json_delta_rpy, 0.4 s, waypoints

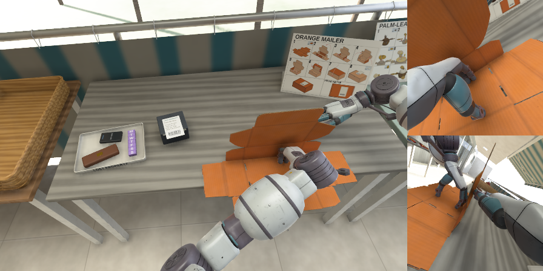R 731 -197 862, -1 34 -94, -2 94 34, 35, tips 73 128 91, 38 177 120, 6 190 126. L 589 -47 802, 1 1 -100, -100 -3 -1, 87, tips 21 -4 153, 30 -112 155, 6 -112 154. Base. Camera 167 278 1590, 63 -1 -78, -7 -100 -4

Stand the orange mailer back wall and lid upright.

{"right": {"position": {"x": 83.1, "y": 6.1, "z": -44.4}, "rotation": {"roll": 4.1, "pitch": -3.9, "yaw": -1.8}, "grip": 0.30, "thumb": {"thumb_x": 0.8, "thumb_y": -1.2, "thumb_z": 1.4}, "index": {"index_x": 0.0, "index_y": 0.1, "index_z": -0.1}, "middle": {"middle_x": 0.0, "middle_y": 0.1, "middle_z": -0.1}}, "left": {"position": {"x": 0.2, "y": 0.7, "z": -11.8}, "rotation": {"roll": 0.0, "pitch": 0.8, "yaw": -0.1}, "thumb": {"thumb_x": 0.3, "thumb_y": -2.0, "thumb_z": -0.2}, "index": {"index_x": 0.1, "index_y": -0.6, "index_z": 0.3}, "middle": {"middle_x": 0.3, "middle_y": -3.0, "middle_z": 1.3}}, "base": {"forward": 0.5, "left": -0.2, "turn_left": 0.0}}
